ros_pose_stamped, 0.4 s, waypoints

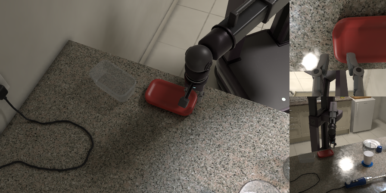R 348 -708 66, 0 1 -100, -71 -71 -1, 29. Camera 821 -1006 983, -50 14 -86, 35 93 -5
pose: {position: {x: 0.3480, y: -0.7075, z: 0.0660}, orientation: {x: -0.924, y: 0.382, z: 0.000, w: 0.004}}
gripper: {position: 0.0289}

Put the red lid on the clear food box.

pose: {position: {x: 0.3478, y: -0.7073, z: 0.0347}, orientation: {x: -0.924, y: 0.382, z: 0.000, w: 0.004}}
